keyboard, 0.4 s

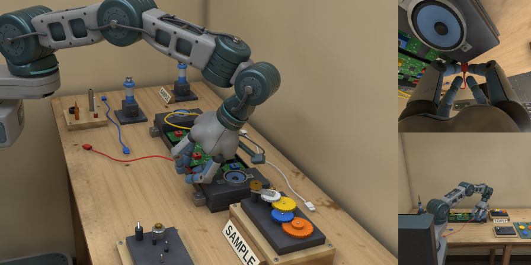R -9 520 865, -48 85 21, -84 -37 -40, 20, tips 0 -21 157, 21 0 158, 0 17 156, -18 0 156. Base. Camera 1359, 1 45 90, 100 -3 0

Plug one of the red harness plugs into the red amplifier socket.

> r1 k3 l7 x3
